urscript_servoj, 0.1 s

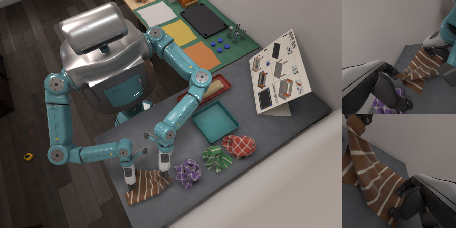R joints 63 33 -73 106 20 -97 94, 536 -176 780, 2 -1 -100, 86 -51 3, 38, tips 15 20 124, 21 73 125, 4 74 125. L joints 92 17 -89 88 57 -64 48, 574 -14 876, -5 2 -100, -87 49 5, 70, tips 15 -4 125, 21 -90 126, 4 -89 125. Torso joints 235. Base. Camera 757 -40 1781, -40 19 -90, 51 86 -5
servoj([1.0934, 0.5745, -1.2720, 1.8493, 0.3458, -1.6998, 1.6468]) # right
rq_move(154) # right
set_thumb([0.015, 0.020, 0.124]) # right
set_index([0.021, 0.073, 0.125]) # right
set_middle([0.004, 0.074, 0.125]) # right
servoj([1.6127, 0.2907, -1.5515, 1.5282, 1.0023, -1.1099, 0.8338]) # left
rq_move(68) # left
set_thumb([0.015, -0.004, 0.125]) # left
set_index([0.021, -0.090, 0.126]) # left
set_middle([0.004, -0.089, 0.125]) # left
set_torso([0.235])
set_base([0.000, 0.000, 0.0000])

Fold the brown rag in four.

servoj([1.0830, 0.5717, -1.2772, 1.8367, 0.3340, -1.6830, 1.6496]) # right
rq_move(153) # right
servoj([1.6124, 0.2906, -1.5514, 1.5273, 1.0026, -1.1094, 0.8332]) # left
rq_move(69) # left
set_thumb([0.015, -0.004, 0.124]) # left
set_index([0.021, -0.089, 0.126]) # left
set_middle([0.004, -0.090, 0.125]) # left
set_base([0.000, 0.000, -0.0002])
